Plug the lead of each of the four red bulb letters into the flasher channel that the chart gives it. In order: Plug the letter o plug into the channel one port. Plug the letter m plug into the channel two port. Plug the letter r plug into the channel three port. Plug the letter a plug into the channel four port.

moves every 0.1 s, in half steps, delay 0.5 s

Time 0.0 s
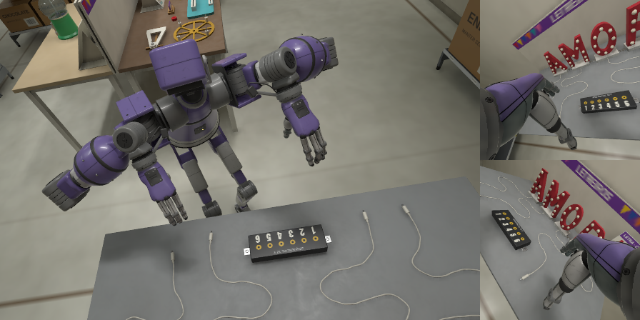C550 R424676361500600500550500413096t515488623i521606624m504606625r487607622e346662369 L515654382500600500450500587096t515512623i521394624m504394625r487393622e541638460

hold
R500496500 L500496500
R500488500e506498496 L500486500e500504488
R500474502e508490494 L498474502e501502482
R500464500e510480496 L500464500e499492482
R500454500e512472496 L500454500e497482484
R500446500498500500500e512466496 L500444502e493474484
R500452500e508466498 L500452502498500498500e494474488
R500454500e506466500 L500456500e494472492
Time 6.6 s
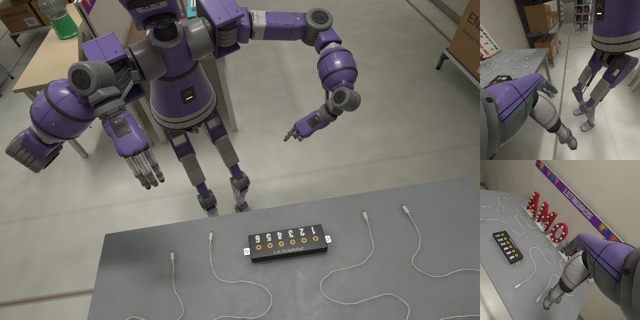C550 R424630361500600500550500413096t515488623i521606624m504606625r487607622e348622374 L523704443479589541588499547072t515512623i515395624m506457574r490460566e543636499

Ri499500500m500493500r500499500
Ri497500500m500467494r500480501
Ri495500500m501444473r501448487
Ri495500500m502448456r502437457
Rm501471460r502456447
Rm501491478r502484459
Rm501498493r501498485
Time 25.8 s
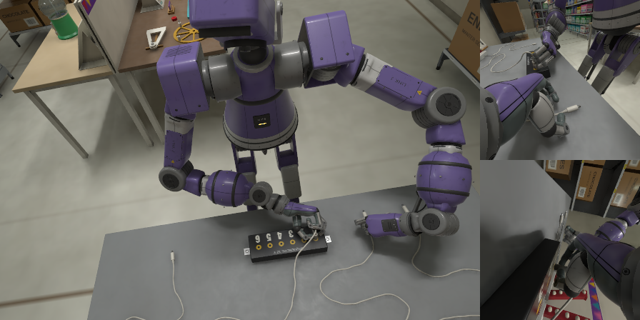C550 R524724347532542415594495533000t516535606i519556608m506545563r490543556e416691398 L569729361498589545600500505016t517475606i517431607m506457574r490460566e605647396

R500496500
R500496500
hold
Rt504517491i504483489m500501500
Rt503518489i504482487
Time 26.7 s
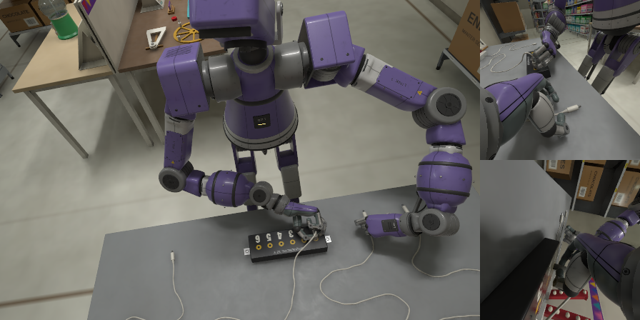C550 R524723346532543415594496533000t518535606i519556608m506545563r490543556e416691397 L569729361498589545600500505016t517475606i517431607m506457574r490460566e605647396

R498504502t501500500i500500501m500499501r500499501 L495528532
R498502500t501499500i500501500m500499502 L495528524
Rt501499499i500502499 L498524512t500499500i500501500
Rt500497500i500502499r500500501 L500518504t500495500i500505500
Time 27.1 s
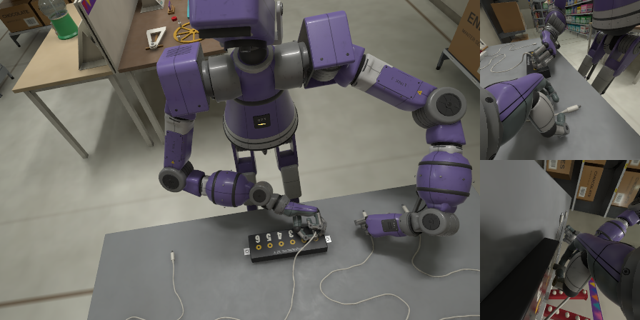C550 R525723346532543415594496533001t519535606i519555608m506546562r490543555e416691397 L569729362498589545600500505016t517475606i517431607m506457574r490460566e605647397

R500502500t500496500i499503500 L500512500
R498500510t499493501i499509499m500499505r500498505 Li500505500
R493498522t499496500m500499506r500499505 Li501504500
R487496534t499499500i500505500m500500506r500499506 Li500504501
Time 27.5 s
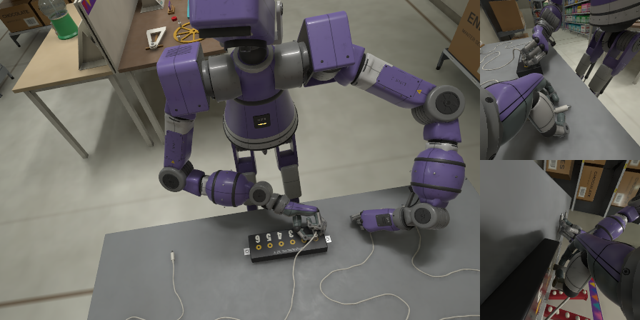C550 R524723347532543415594496533003t519534607i519557609m506545562r490543555e416691397 L567735369497589545600500506016t517475606i517431607m506457574r490460566e606649400

R483496543t499500499i499502500m500500506r500499506 Lt499498501i500504501
R473492543t499498500i499502500m500500505 Lt499497501i500504501
R459486535m500499504r500499503 Lt499496500i500505500
R435480522510500504500 Li501505500
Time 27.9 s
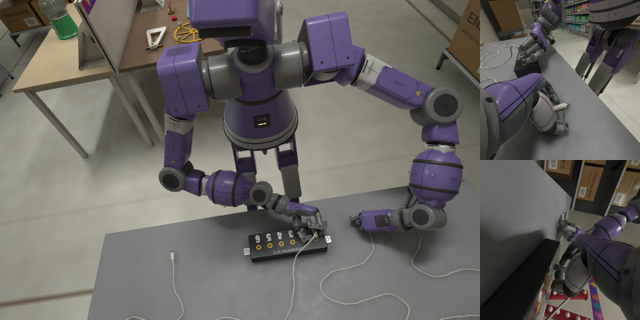C550 R524724347532543415594496533009t519529607i518561608m506545564r490542557e416691398 L567736369497589545600500506010t518471606i518436607m506457574r490460566e606650400

R418478509524500509500m500500501r500500501 Lt500497500i501505500
R408478499532500511500 Lt500500499i500501499r500500499
R406480493536500511500 Lt500496498i500504498m500500498r500500497
R402480489538502511500 Lt500492496i501506496m500500497
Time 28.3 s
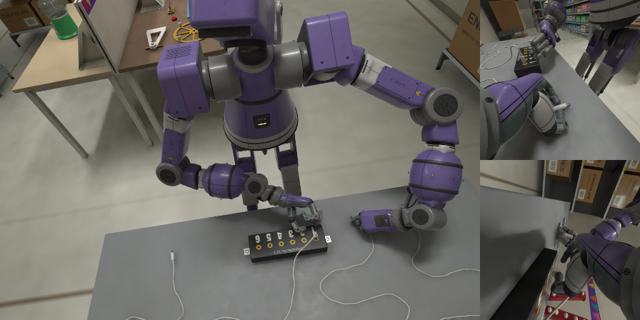C550 R520722355532543415594496533014t517527606i517567608m506544572r490540564e411691404 L567736369497589545600500506006t518469606i518440608m506457574r490460566e606650400

R402484485538502513500 Li501507497m500500497r500500497
R403486481538500513500 L502498500t500492497i501508497m500500497r500500497
R403488479538500513500 L502490500m500500497
R409490479536500511500 L500482500m500500497r500500497
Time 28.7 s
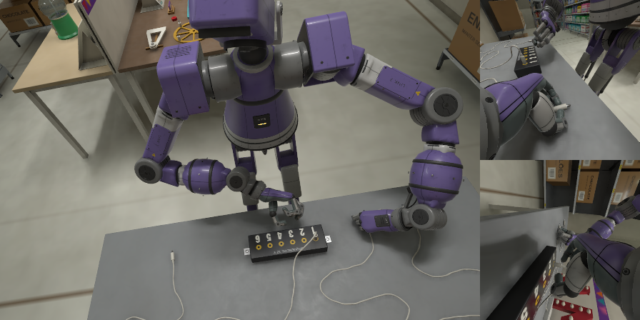C550 R504718359529555422594496533016t517525607i517569608m506544574r490540566e396680400 L567736368497589545600500506002t518467606i519443608m506457574r490460566e606650400

R417492479534502511500 L500478500t501495498i501506497m500500497r500500497
R419492477532502511500 L500478500t501497499i501504498m500500497
R421496477532502511500 L500478500m500500497r500499497
R419496475532502509500 L500476500m500500497
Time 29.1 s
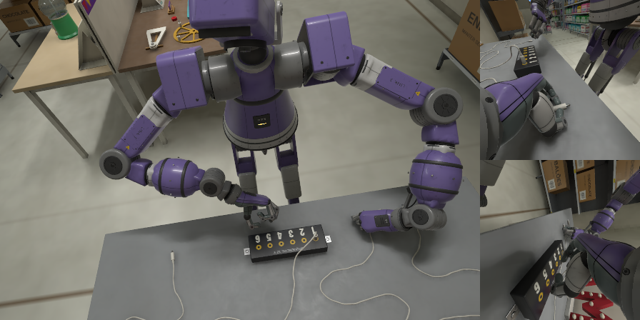C550 R481715356522578442595497531016t517525607i517569608m506544574r490540566e378652389 L567736369497589545600500506000t518465606i519444607m506457571r490460562e606649400

R415498475534500509500e492470506 L500484502t500496498m500499498
R411498473536500511500 Lm500499498r500498499
R407502471536500513500
R405506471538500513500 L500500500
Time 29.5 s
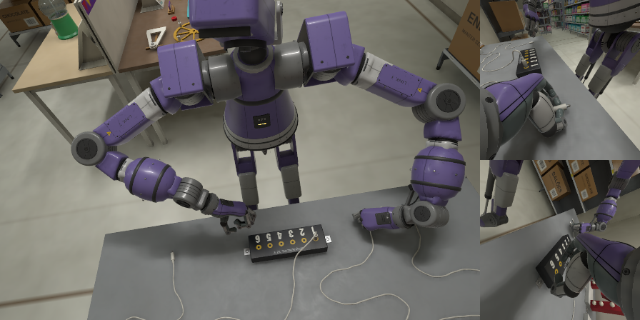C550 R463714353515591461595497530016t517525607i517569608m506544574r490540566e373636388 L567732369497589545600500506001t518466606i519444608m506457567r490460559e608647402

R407508471538500511500
R405510469538502513500
R407518471538502513500
R409526471538500515500e534518445
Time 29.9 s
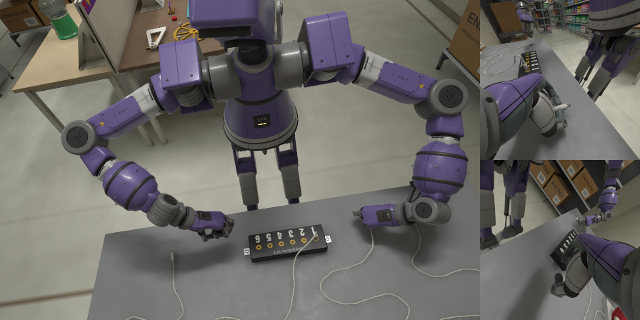C550 R444714348507599485596497529016t517525607i517569608m506544574r490540566e371632389 L567729369497589545600500506001t518466606i519444608m506456564r490458557e608646403

R413536469536500515500e546526433
R419544469536500515500e560540428
R441550480532500513500e568550434
R466548487524500511500
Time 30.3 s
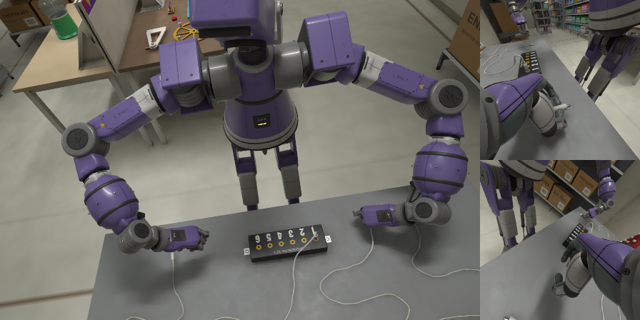C550 R424716343500599511596497527016t517525607i517569608m506544574r490540566e375634384 L567729369497589545600500506001t518466606i519444608m506456563r490457556e608646403

R484534493514498508500
hold
hold
R498502500
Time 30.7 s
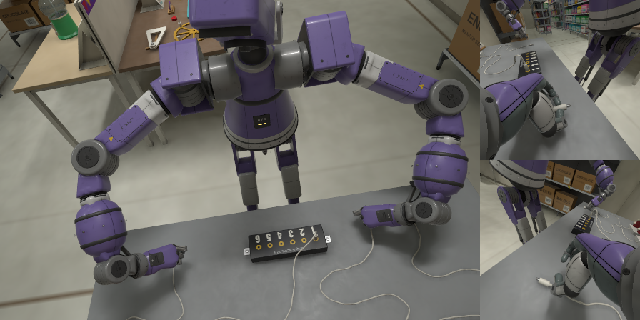C550 R407723338492593536596498526016t517525607i517569608m506544574r490540566e386642370 L567729369497589545600500506001t518466606i519444608m506456563r490457556e608646403

hold
hold
L498474488
L497448474
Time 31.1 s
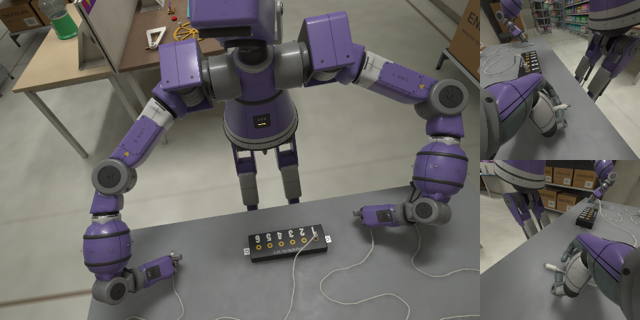C550 R404728337488589544596500527016t517525607i517569608m506544574r490540566e392647366 L567729369497589545600500506001t518466606i519444608m506456563r490457556e608646402

L491432462492498498500e510468496
L485432456484496495500e512464502
L479442455474492495500e514466512
L475452459466490493500
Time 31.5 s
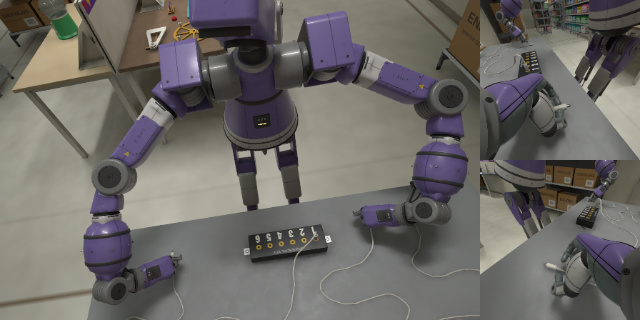C550 R404729337487589544596500527016t517525607i517569608m506544574r490540566e392647366 L567727368497589546600500506001t518466606i519444608m506456563r490457556e608645402

L473462463464490491500
L469466463464492491500
L465470461462492491500
R500500500 L463474463462490491500
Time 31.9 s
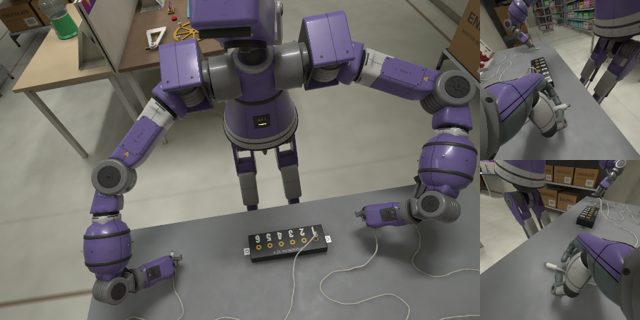C550 R403728337487589544596500527016t517525607i517569608m506544574r490540566e392647366 L564714359499594535600498509001t518466606i519444608m506456563r490457556e611638403

L457478463462490491500
L455482467462490491500t501495498i501505497
L451486468462490491500i501506497
L447488474462492493500t501493497i501507496
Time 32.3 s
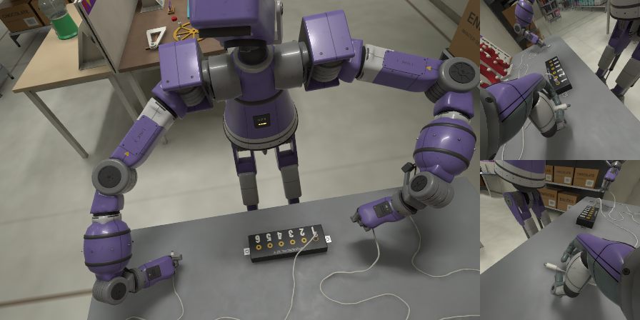C550 R404729337487589544596500527016t517525607i517569608m506544574r490540566e392647366 L559707350505599510598494517001t518466606i519444608m506456563r490457556e613634407

L443492478462492491500i501508496m500499499
L441498482462492491500t501491496i501508495
L438502488462492491500
L436506494460490491500t501490496i502509495r500500499
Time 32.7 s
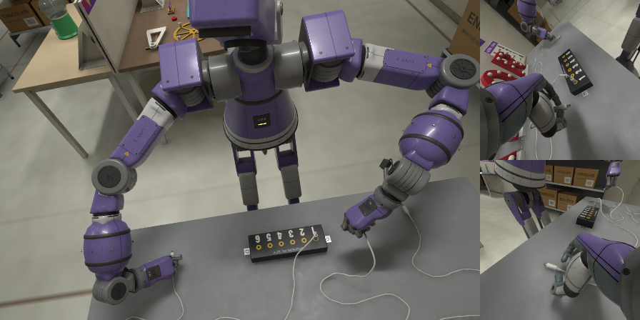C550 R404728337487589544596500527016t517525607i517569608m506544574r490540566e392647366 L550703341513598483596492526001t518466606i519444608m506456563r490457556e613634407

L436510502460490491500
L440514510462490491500
L441522518460490491500e454586489
L447526524460490491500e450586500
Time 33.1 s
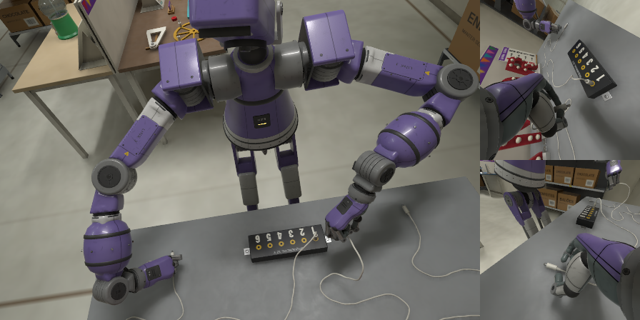C550 R404728337487589544596500527016t517525607i517569608m506544574r490540566e392647366 L539702337520590462594493532001t518466606i519444608m506455563r490457556e611637404

L451534530460490489500
L461540535462490489500
L473544535464490489500
L483542531468492491500
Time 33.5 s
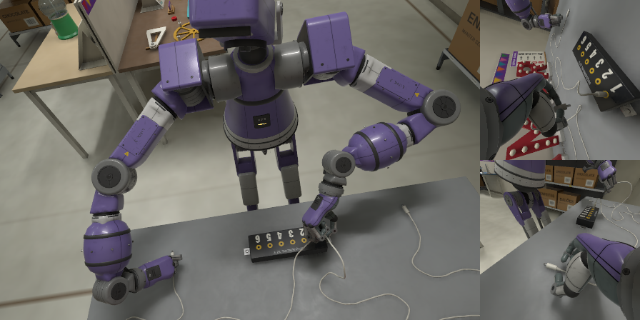C550 R404728337487589544596500527016t517525607i517569608m506544574r490540566e392647366 L526703337529576441591497540001t518465606i519444608m506455563r490457555e605651400

L491526518480496495500
L498510506
hold
Lt502493497i501507496
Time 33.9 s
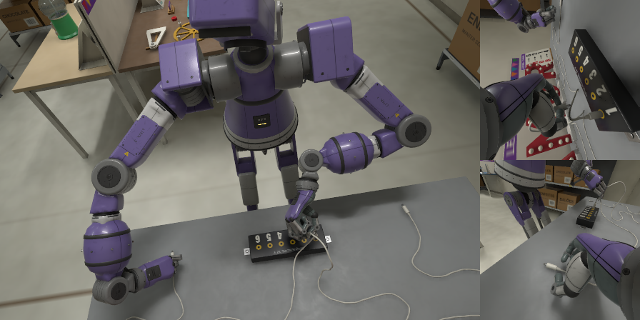C550 R404729337487589544596500527016t517525607i517569608m506544574r490540566e392647366 L517710342538555426588503547001t518465606i519444608m506455563r490457555e594669402

Lt501496498i500505497
L500506500498500498500r500500501
L500520500494500498500m500501501
L500530500494500500500i501505498
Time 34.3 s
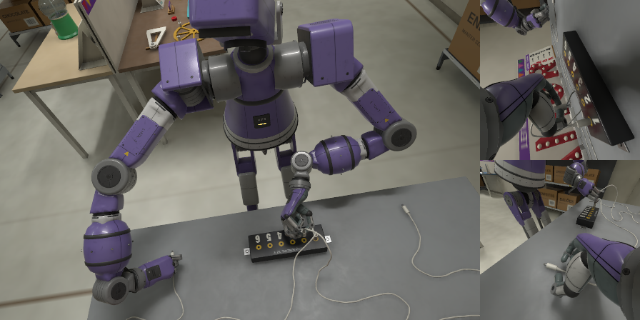C550 R404728337487589544596500527016t517525607i517569608m506544574r490540566e392647366 L515714345542545421587506549001t518465606i519444608m506455563r490457555e589677407

L502526500
L502520500
L500516500
L500512500
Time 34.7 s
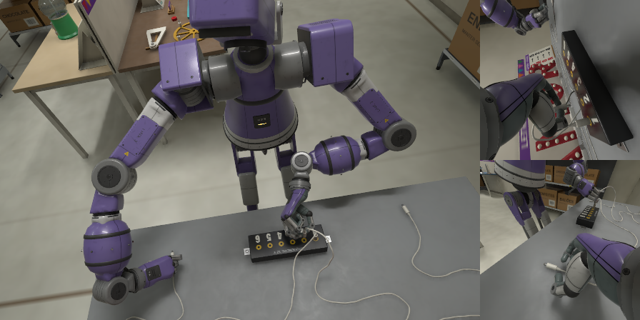C550 R404728337487589544596500527016t517525607i517569608m506544574r490540566e392647366 L515715345542543420587505549002t519466607i519444608m506455563r490457556e589677407

L500510500e498500494
L500508500t501495498i501505497
Lt501494498i501506496
Lt502493498i501507496
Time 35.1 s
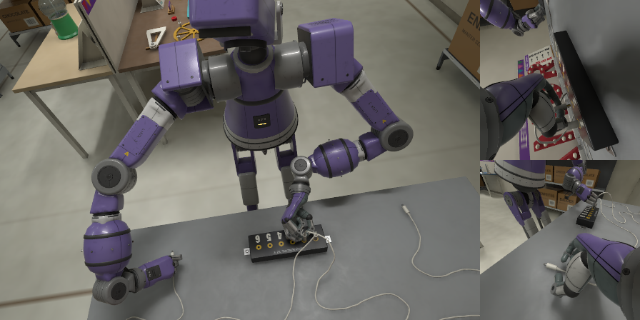C550 R404728337487589544596500527016t517525607i517569608m506544574r490540566e392647366 L516720345542542419587507549001t519466606i519444608m506456563r490457556e587679409

Lt502492497i501508496m500499499
Lt502491496i502509495
Lt502490496
L502508500t503484492i503514491m500500501
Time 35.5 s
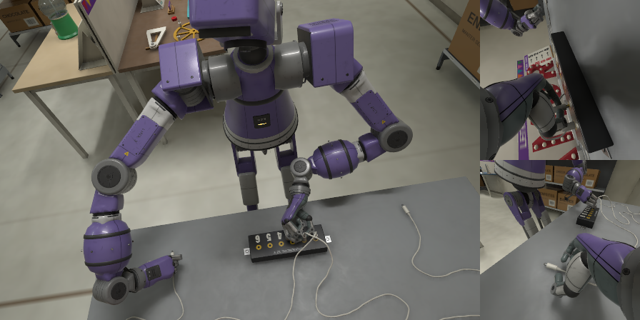C550 R404729338487589544596500527016t517525607i517569608m506544574r490540566e392647366 L515722345542542419587507549001t518466606i519444608m506456563r490457556e587679408

L502516502t504481489i504518488
L504522504t504481489
L504522504
L504524504m500500499
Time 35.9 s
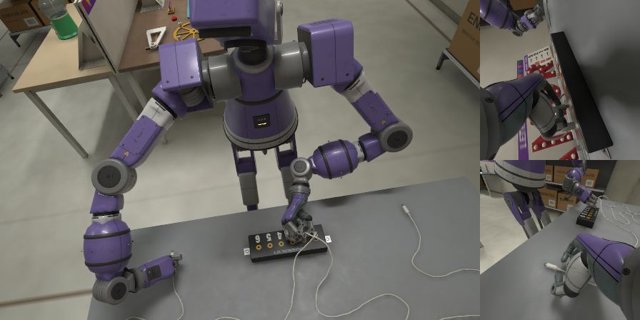C550 R404729338487589544596500527016t517525607i517569608m506544574r490540566e392647366 L515722345542542419587507549001t518466606i519444608m506455563r490457556e587679408

L504520504r500500499
Lt503482489
hold
L504514504
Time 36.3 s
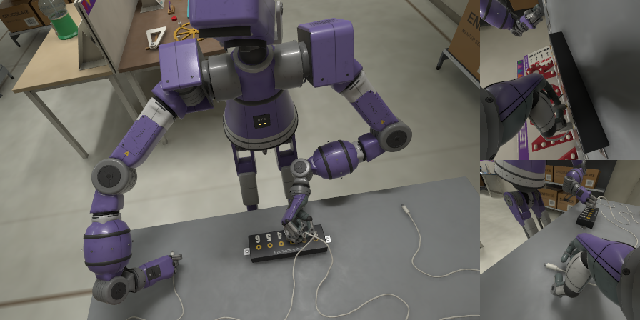C550 R404728338487589544596500527016t517525607i517569608m506544574r490540566e392647366 L516723346542541419587507549000t517465606i519444608m506455564r490457556e587679409

L502506502
L502500502
L500496500
L500496500
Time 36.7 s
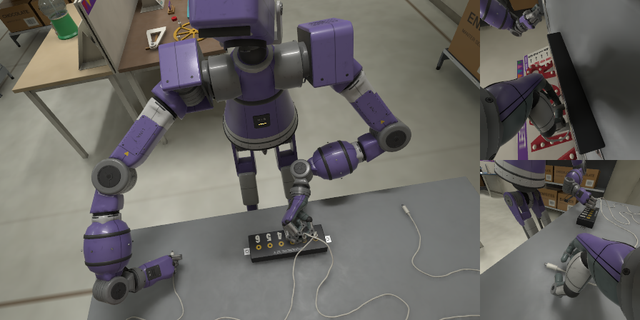C550 R403729338487589544596500527016t517525607i517569608m506544574r490540566e392647366 L516724346542541419587508549000t515464605i518444608m506455563r490457555e586679409

hold
Lt502486492i503515491
L500498500t502484491i503516490
Lt502483489i504517488
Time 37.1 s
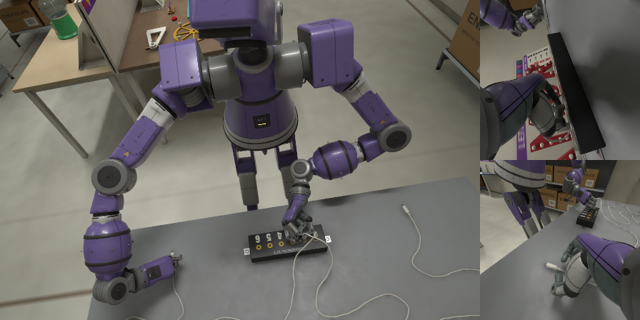C550 R404729337487589544596500527016t517525607i517569608m506544574r490540566e392647366 L516724346542542420587507549000t516464606i518444608m506455563r490457555e587680409

R504506510500502500500 L500502500t502484491i503516490
R507514524500504500500 L500508500t501487493i502513492
R509524530500506500500 L500506500t501494497i501506497
R507530528500506500500 L500504500t501500500i501500500
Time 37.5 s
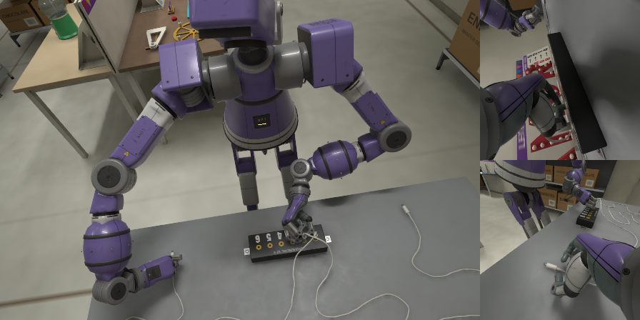C550 R404728337487589544596500527016t517525607i517569608m506544574r490540566e392647366 L516724346542542420587506549000t517464606i519444608m506455563r490457555e587680409

R505530518 L502502500t501501500i500499500
R502526510t500501500i500499500 L502502500t501502500i500498500
R502518502t501505500i501495500 Lt501503501i500498500
R502510500 Lt501504500i500497500
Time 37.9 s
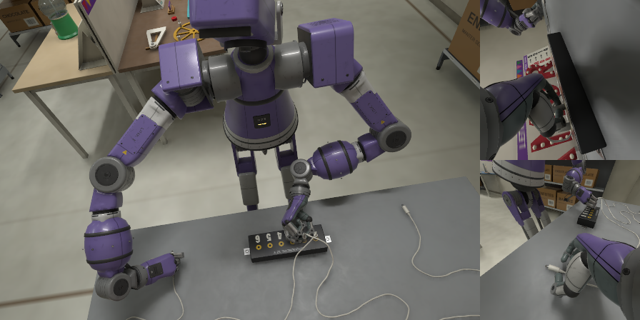C550 R405731341488589544597500525016t517525607i517569608m506544574r490540566e389647369 L515724346542542419587507549000t516464606i519444609m506455563r490457555e586680409

R502506500t500504500i501495500 L496500508t500508501i499491499m500501505r500502504
Ri500496500 L489498520t500505501m500502507r500501505
Ri500496500 L483498533t500502500i499495499m500501508r500500507
Rt499502501i500496501 L479496543m500500506r500501506e488512512
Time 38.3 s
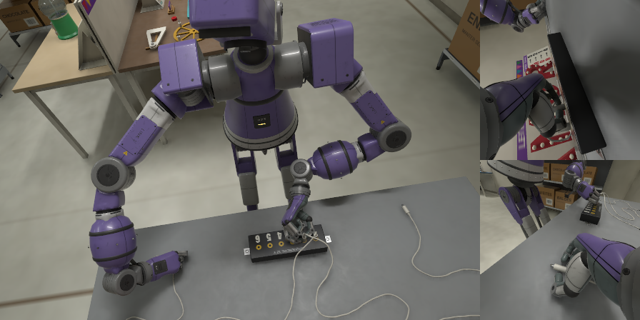C550 R405736344489589544597500523016t517526606i517568608m506544574r490540566e389649370 L516724346542542419587507549003t517466606i519441609m506455563r490457555e586680409

Rt499503500i500496501 L493490546t500502499i499498500m500500505r500501505
Rt499504500i500496501 L515486542r500502503
Rt499504500i500496500 L547484534502500500500t500502500r500501502
Rt499504500i500496500 L573484526506502502500
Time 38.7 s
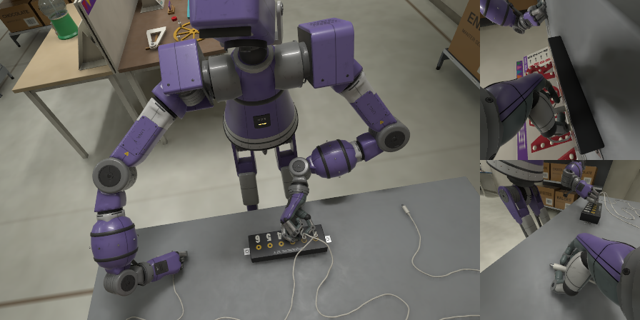C550 R406736344489589544597500523008t519530606i518562607m506544574r490540566e390650369 L514724349542542420587507549014t517473607i518433608m506457569r490458560e585681411

Rt499501500i500499500 L582486517516504505500
Rt500504498i501496498m500500498r500500498 L576488508528504509500e576412508
Rt500507496i501493496m500500497r500500497 L570488502534506511500
Rt500508496m500500497 L566488502536506511500
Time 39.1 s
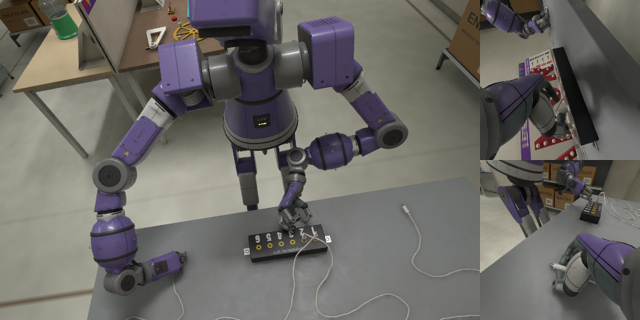C550 R406736344489589544597500523003t518532606i518558607m506544574r490540566e390650369 L515722358542542420587507549016t517475606i517431608m506457574r490460565e586681414

R498498500t500508497i501492497m500500497r500500497 L566490502536506511500
R498490500m500500497r500500497 L568492502536506511500
R500480500m500500497 L568494500534506511500
R500474500t500505498i501495498m500500497r500501497 L566494500534506511500
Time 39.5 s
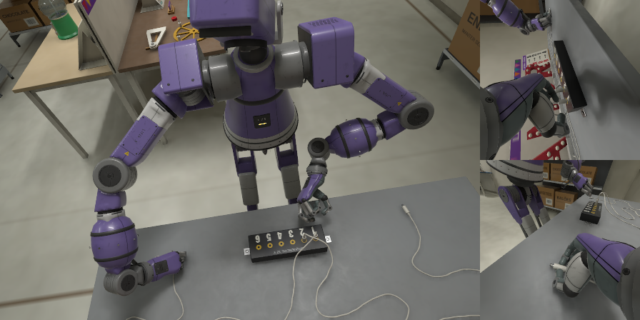C550 R406736344489589544597500523002t518534606i519557607m506544573r490540565e390650369 L531719361537555425588504547016t517475607i517431608m506457574r490460566e601666418

R500474500t501503498i501496498m500500497 L560494500532504511500
R500478500m500500497r500501497 L554496500528504511500
R500482500m500500497e492482502 L546498499526504509500
R500486500t500503499m500501498r500501498 L542500499522504507500
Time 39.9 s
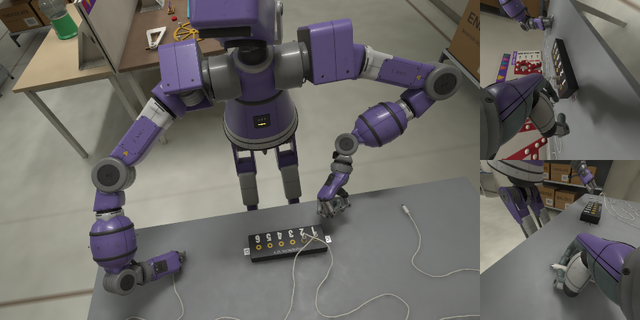C550 R406735344489589544597500523000t518535606i519556607m507544569r490540561e389649370 L545718363529575441590499543016t517475607i517431608m506457574r490460566e613645422

L536500499520502507500
L532500499518502507500
L530500499516502505500
L532502499518504505500
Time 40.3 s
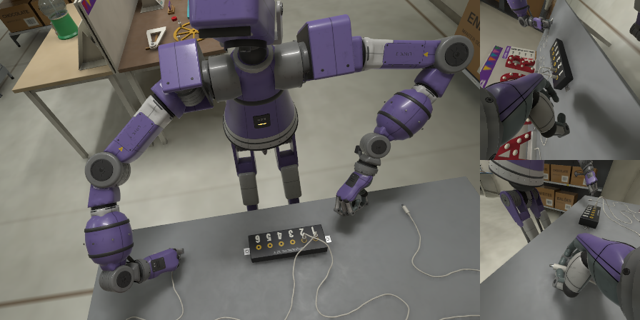C550 R406730344489589544597500523001t518534606i519556608m507544565r490542558e386645371 L558717364520589459592497539016t517475607i517431608m506457574r490460566e617628429

L538502499520504507500
L542502499522504509500
L546502499526504509500
L556504498532506511500
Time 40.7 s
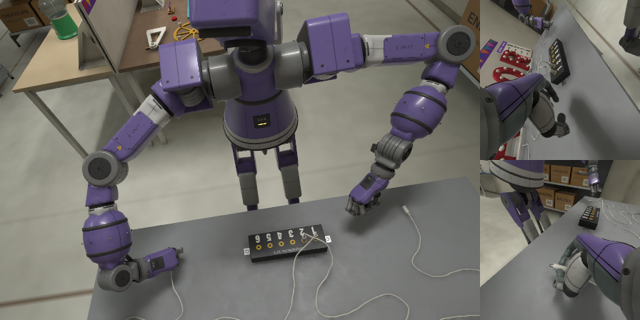C550 R406729344489589544597500523002t518534606i519556608m507545564r490542557e386644371 L565717364515594470593497537016t517475607i517431608m506457574r490460566e617625431

L562504496534506513500
L564508496534506513500
L564510496536506511500
L566514496536506511500
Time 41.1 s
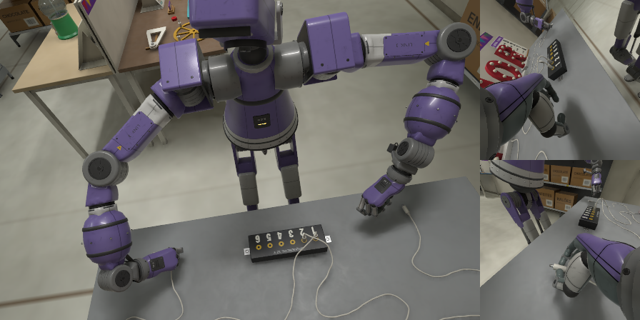C550 R406729344489589544597500523002t518534606i519556608m507545564r490542557e386644371 L572718364510598483594496535016t517475607i517431608m506457574r490460566e617625431

L564518494536506511500
L564526496536506509500e478548423
L556532496536506509500e469550417
L542538495532506507500
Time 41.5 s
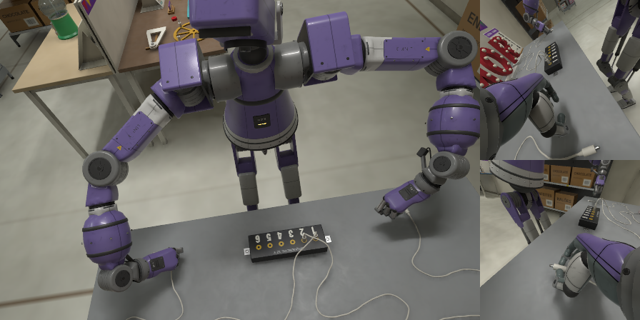C550 R406729344489589544597500523002t518534606i519556608m507545564r490542557e386644371 L585719365501600506596497529016t517475607i517431608m506457574r490460566e617628426

L524536499524506505500
L510522500514504502500
L502508502
hold
